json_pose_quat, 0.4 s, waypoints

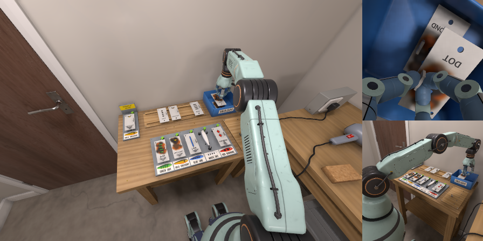R 622 -240 65, -1 -2 -100, 3 100 -2, 1, tips 0 -11 146, 6 4 146, -6 4 145. Base. Head -16 50. Camera 49 189 621, 62 -18 -77, -28 -96 0
{"arm": {"position": [0.622, -0.240, 0.065], "rotation": [0.005, -0.017, -1.000, 0.011], "gripper": 0.001, "thumb": [0.000, -0.011, 0.146], "index": [0.006, 0.004, 0.146], "middle": [-0.006, 0.004, 0.145]}, "base": [0.000, 0.000, 0.000], "head": [-0.279, 0.872]}

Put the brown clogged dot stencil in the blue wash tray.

{"arm": {"position": [0.623, -0.240, 0.015], "rotation": [0.003, -0.017, -1.000, 0.011], "gripper": 0.000, "thumb": [0.000, 0.001, 0.140], "index": [-0.003, -0.006, 0.139], "middle": [0.007, -0.007, 0.134]}, "head": [-0.281, 0.870]}
